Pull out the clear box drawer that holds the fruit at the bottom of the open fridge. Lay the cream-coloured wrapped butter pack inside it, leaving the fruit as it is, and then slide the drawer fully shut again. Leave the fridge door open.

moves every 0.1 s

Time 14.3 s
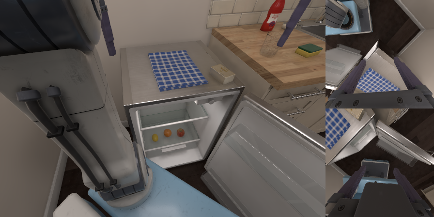C547 R573534327500600500585500447080e560507265 L456546351500600500415500553080e476502284

hold
R498507503501501500500 L507501503500498500500
R496517507503503499500 L518504509501496500500
R490534511506505498500 L534507517502492500500
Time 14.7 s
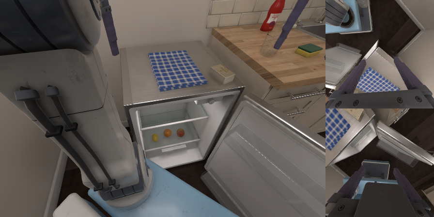C547 R572537329501600501584500446080e560507264 L459546353499600500414499551080e476502284

R485550515509506498500 L549510524503488501500
R480562516511507498500 L560512529503485501500
R477568516512508499500 L566513532503484501500
R475571514512508500500 L568514532504484500500
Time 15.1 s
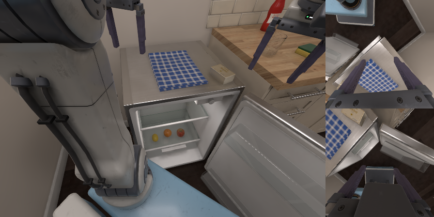C547 R567553333503599511580504441080e557504255 L474550360498600503408497540080e476502287

R475572512512508501500 L568515532504483500500
R476573510511507502500 L569515532505483500500
R478573509511507502500 L569515531505483500500
R480574509511507502500 L570516531505483500500
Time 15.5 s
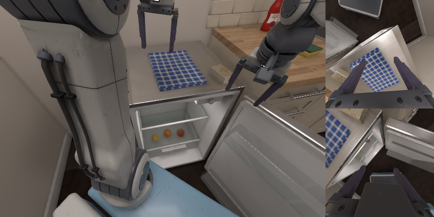C547 R559578337503597523575513435080e555503250 L497555372495600507402494521080e479503296

R482574508512507502500 L570516530505483500500
R483574509513507503500 L570517529506483500500
R485574509513507504500 L570518528506482501500
R487574510513506505500 L570519527507482500500
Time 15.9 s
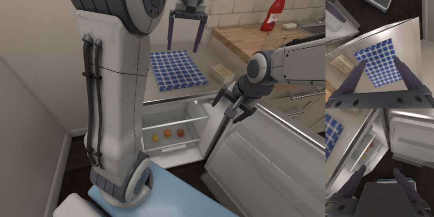C547 R554601340503593535569524432080e554504253 L518560381493599512400492502080e487506307

R489574511514506505500 L570520526507482500500
R490574512514505507500 L570521525507482500500
R488574513515504509500 L570522524508483500500
R487574514515503512500 L570524524509482500500
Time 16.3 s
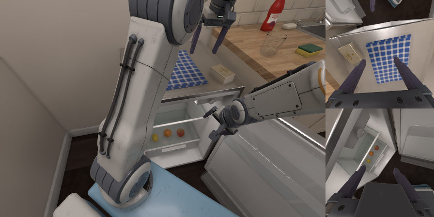C547 R551624344498587548563539433080e553508267 L540566389489598518402492482080e501513319

R487573516515503514500 L569524523510482499500
R485572517515503516500 L567525521510482499500
R483572517514503519500 L564526518511483498500
R482572517515503521500 L555524514510486498500
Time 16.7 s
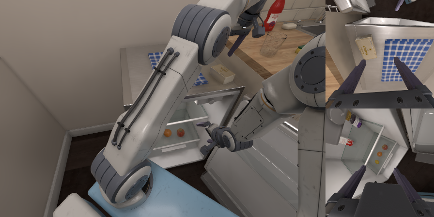C547 R547644348488579560554556437080e554523291 L558573395486596524406495465080e517527327

R482571518515504522500 L543520510509489498500
R482571517515505522500 L528514506506493499500
R482571517514506521500 L516508503
R481571516514507519500
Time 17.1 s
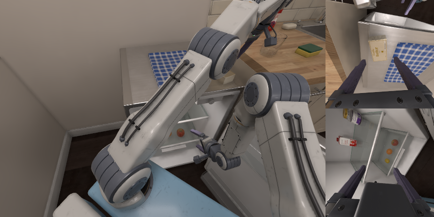C547 R540668354473563573534577446080e557551311 L569578397485594530410500456080e526538330

R478570517514507517500
R473566518513507514500
R468559520512506511500
R468547520511505507500
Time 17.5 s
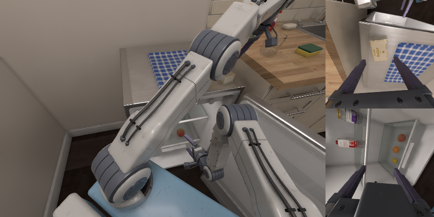C547 R533686359470550581519587454080e552582318 L570578397485594531410500456080e527539331

R471534517508504505500
R479521512506503503500
R487511507
hold
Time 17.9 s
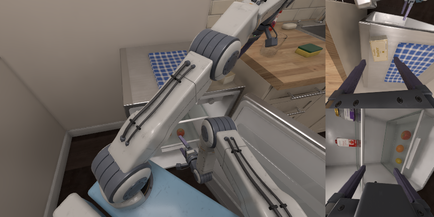C547 R525695363471542586513591460080e543595317 L570578397485594531410500456080e527539331

hold
R500500501
hold
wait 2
L499511502500499500500
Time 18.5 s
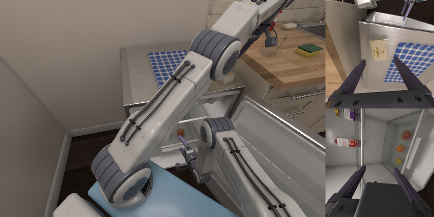C547 R525695364471542586513591460080e542595317 L570578397485594531410500456080e527539331

L498522505
L496534507
L495539508
L495539508
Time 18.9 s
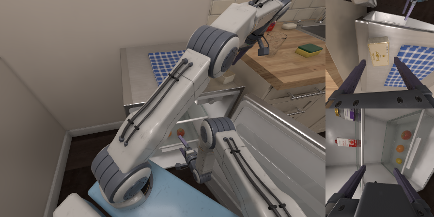C547 R525695364471542586513591460080e542595317 L569588399484594530411499455080e525537330

L496537507
L497534506
L497529504
L498520503
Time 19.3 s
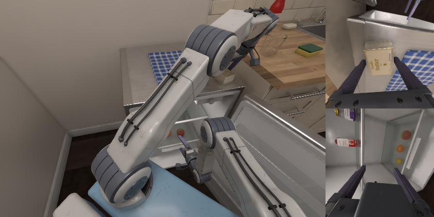C547 R525695364471542586513591460080e542595317 L568598401484594530411499455080e525536331

hold
hold
hold
hold
L500500500500500500472
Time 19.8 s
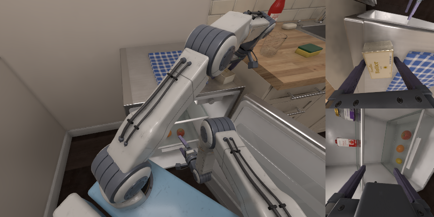C547 R525695364471542586513591460080e542595317 L567600402484594530411500455080e524537331

hold
hold
hold
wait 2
L501489498
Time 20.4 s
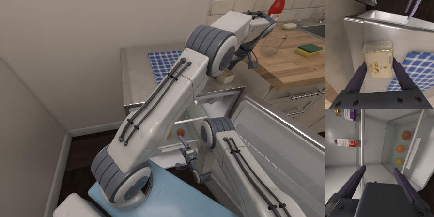C547 R525695364471542586513591460080e542595317 L567600402484594530411500455062e525537331

L501478495500499500500
L496466488500496500500
L489463480500491500500
L478471471500485500500
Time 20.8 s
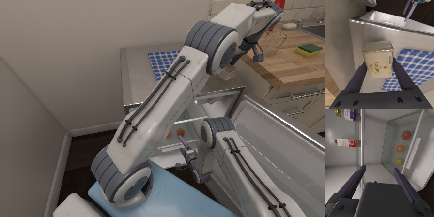C547 R525695364471542586513591460080e542595317 L567593399483594530412500452062e524534330

L468481464500480501500
L461490459499477501500
L456494456500476501500
L454495455500475501500
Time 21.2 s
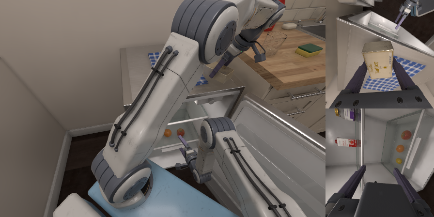C547 R525695364471542586513591460080e542595317 L556588387477594525425499434062e517523322

L452495454500475501500
L451496453500475501500
L450497453501475501500
L450500453501475501500
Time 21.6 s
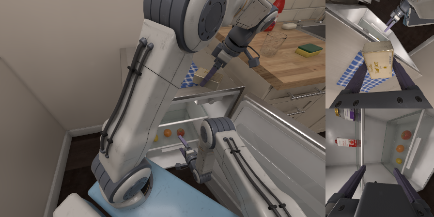C547 R525695364471542586513591460080e542595317 L539587371470594518448500415062e507513313

L451503453501475501500
L451507453501475501500
L453512453501475500500
L454518453501475500500
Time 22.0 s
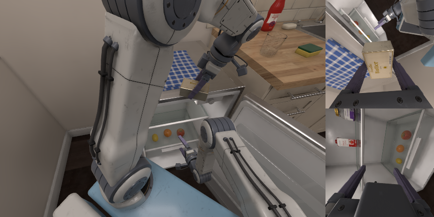C547 R525695364471542586513591460080e542595317 L526589359466593512469501405062e497507304

L456524454501476499500
L460528456500477499500
L465530460500479499500
L473527467499483499500
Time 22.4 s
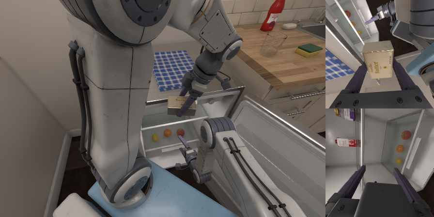C547 R525695364471542586513591460080e542595317 L512599344465594503496502400062e489504297

L480521475500487499500
L488513485
hold
L498502497
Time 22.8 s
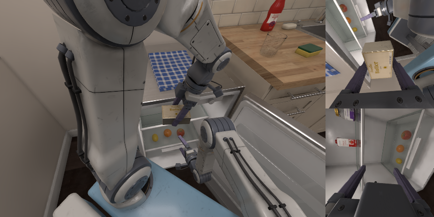C547 R525695364471542586513591460080e542595317 L508603339466594500504502400062e487503295

hold
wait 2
R500501500 L500500500
R500504500e500503500 L500503500e500504501
R500508500e500508500 L500508500e500509501
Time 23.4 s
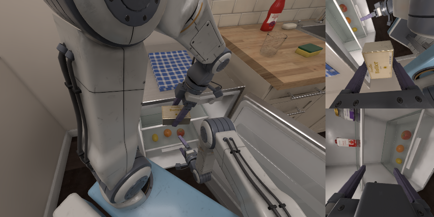C547 R525696364471542586513591460080e542596317 L508604339466594500505502400062e487503295

R500514500e500513500 L500513500e500514500
R500519500e500519500 L500518500e500520500
R500524500e500524500 L500523500e500524500
R500529500e500529500 L500529500e501527501
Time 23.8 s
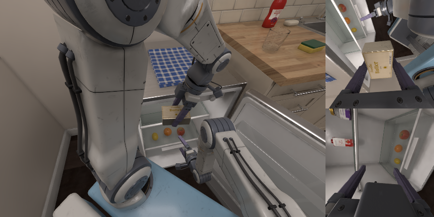C548 R526696359472542586513591460080e542596311 L509604334466594501504502400062e487503290

R500533500e500532499 L500532500e502529502
R500533500e500533499 L500533500e502529502
R500531500e500531500 L500530500e501529501
R500529500e500529500 L500529500e500529500
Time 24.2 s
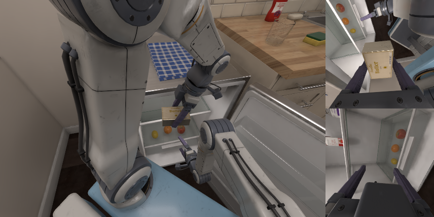C548 R527701358472542586513591460080e543600311 L510609333466594500504502400062e489507291

R500529500e500528500 L500528500e500529500
R500529500e500529500 L500528500e500529500
R500528500e500528500 L500527500e500529500
R500529499e500529500 L500528500e500529500
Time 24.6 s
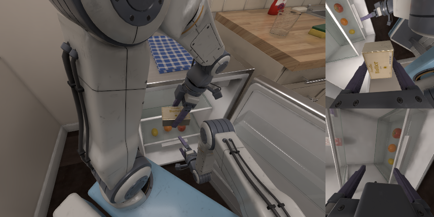C548 R525699358471542586513591460080e542598311 L508607333466594500504502400062e487505290

R500528499e500528500 L500527500e500529500
R500528500e500528500 L500527500e500529500
R500529500e500529500 L500528499e500529500
R500529500e500528500 L501528499e500529500
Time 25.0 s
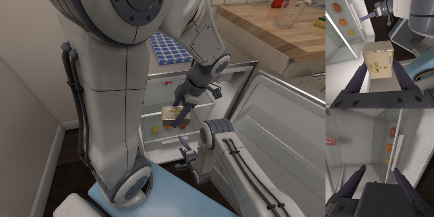C548 R527700359472542586513591460080e544599311 L510608334466594501504502400062e489505291

R500529500e500528500 L501528499e500529500
R500529500e500529500 L500528500e500529501
R500528500e500528500 L500528500e500529500
R500528500e500528500 L500527500e500529500
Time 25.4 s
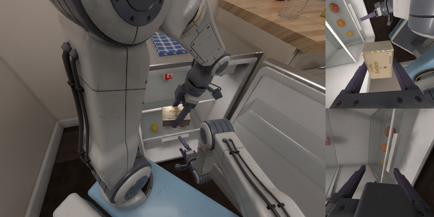C547 R527694359471542586513591460080e544593312 L511602334466594500504502400062e489499292

R500528500e500528500 L500528500e500529500
R500528500e500527500 L500527500e499529500
R500528500e500528500 L500527500e500529500
R500528500e500528500 L500527500e500529500
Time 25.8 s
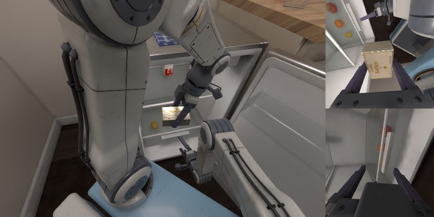C548 R529699363471542586513591460080e546599316 L512607338466594500504502400062e491505295

R500528500e500528500 L500527500e500529500
R500529500e500529500 L500529500e500529501
R500528500e500528500 L500528500e500529500
R500529500e500529500 L500528500e500529500
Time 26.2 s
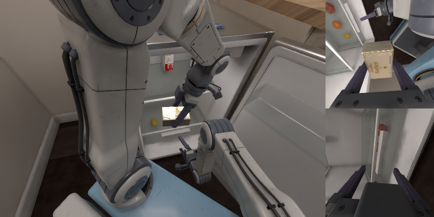C547 R525697362472542586513591460080e542597315 L508606337466594500504502400062e487503294

R500529500e500528500 L500528500e500529500
R500529500e500528500 L500527500e500529500
R500528500e500528500 L500527500e500529500
R500525500e500525501 L500524500e499528499
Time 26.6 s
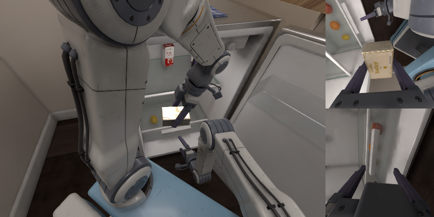C547 R529698358472542586513591460080e546599311 L512606333466594501503502400062e491505291

R500521500e500521501 L500520500e497528497
R500516500 L500515500e498522498
R500510500 L500510500e499514499
Le500507500
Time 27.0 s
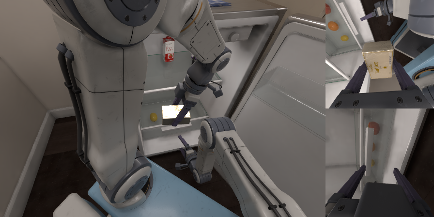C547 R524698360472542586513591460080e540598313 L507606335466594500504502400062e485506292

R500502500
hold
hold
hold
R499500506503499501493 L506508505499499500500
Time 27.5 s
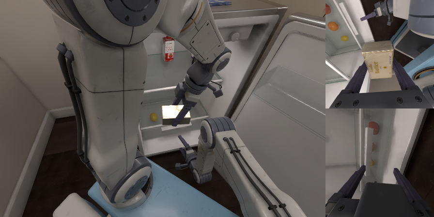C547 R524698360472542586513591460080e540598313 L507606335466594501504502400062e485506292

R499499513507498502481 L513518511499498500500
R498498523512496504500 L522532520499497500500
R498497530515495506488 L528542527500496501500
R497497535517495507500 L532549532500496500500
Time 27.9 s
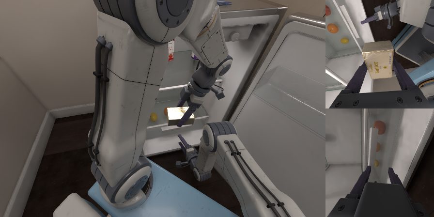C547 R523697366468533589511595469049e543603313 L512613340465594499506501400062e493509300

R497497537517495507497 L533552534500496500500
R496497535514496505500 L532551533499496499500
R496497533510497503500 L530547532
R495498531506498502500 L524538527500497499500
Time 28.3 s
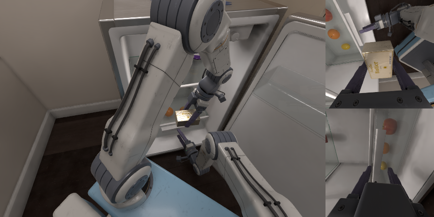C547 R522696378462515591506599486046e547613311 L523631352465594496511500401062e507519315

R495499530 L519528521500498499500
R494499527502500501500 L511517513
R494500523
R496500516
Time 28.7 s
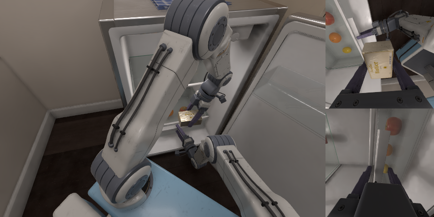C547 R520696386461512591505599489046e546617309 L527636356466594495513500401062e512525321

R498500509500500500500
hold
hold
hold
R500500500500500500466
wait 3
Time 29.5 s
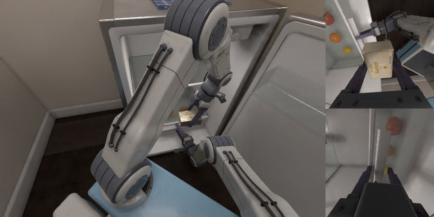C547 R520696388461512591505599488046e546618309 L527637356466594495513500401062e512525321

L501499500
hold
hold
hold
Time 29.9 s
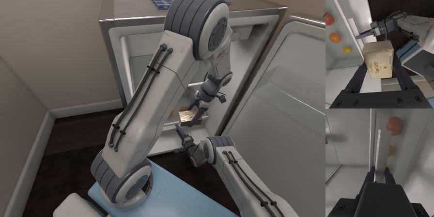C547 R520696388461511591504599489026e546618309 L527637356466594495513500401062e512525321

hold
hold
R501501497 L501505501500499500500
R502501493 L502511503
R503501486 L503520505500498500500
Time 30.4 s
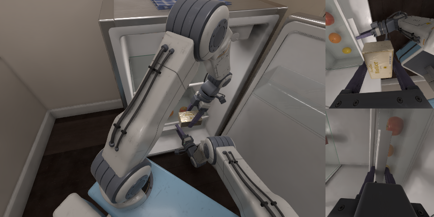C547 R520696388461511592504599490026e546618309 L527638356466594495513500401062e513526322

R505501479 L505526507
R507501471 L505533508500498500500
R509501464 L506537509500498500500
R510501458 L506541510500497500500
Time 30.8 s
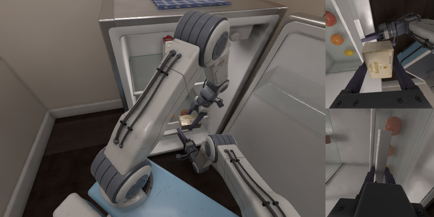C547 R522696379461511592504599490026e547616309 L529649359466594494515499401062e517533327

R511501453 L506542510
R512501450 L506542511500497500500
R512501448 L506542510
R512501449 L506542510500497500500
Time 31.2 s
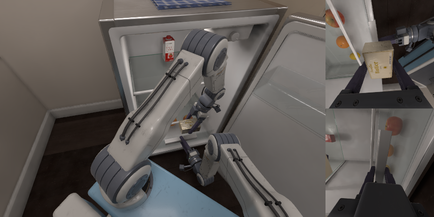C547 R525696366461511592504599490026e549615310 L530660362466594493518499402062e521543333

R512501450 L507542509
R511501454 L506541508501497500500
R510501458 L506538506
R509501464 L506533505501498499500
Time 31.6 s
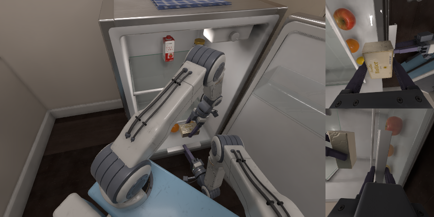C547 R528696350461511591504599490026e553617309 L533675365466594492521500402062e525554338

R508501470 L505528504
R506501477 L504522503
R505501483 L503516502500499500500
R503501489 L502510501
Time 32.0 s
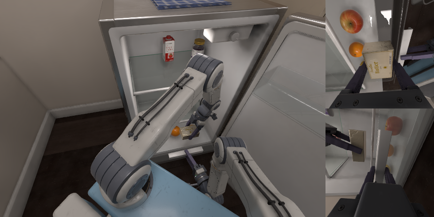C547 R530696343461511591504599490026e556619308 L534682365467594492522500402062e527561340

L501504501500499500500
hold
hold
hold
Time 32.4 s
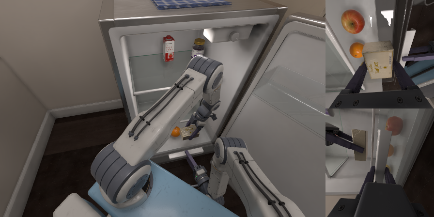C547 R530696343461511591504599490026e556619308 L534683366467594492523500403062e527562340

hold
hold
hold
hold
